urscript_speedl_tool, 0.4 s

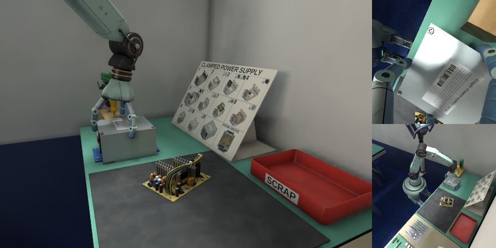R -222 248 713, -20 98 -9, 89 22 41, 139, tips 0 -53 151, 81 35 140, -83 36 139. Base. Camera 330, 0 31 95, 100 -1 0

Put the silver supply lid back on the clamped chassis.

speedl(in_tool([0.000, 0.002, 0.011, 0.00, 0.00, 0.00]), a=5)
rq_move(33)
set_thumb([0.000, 0.000, 0.000])
set_index([0.000, 0.000, 0.000])
set_middle([0.000, 0.000, 0.000])
set_base([0.000, 0.000, 0.000])
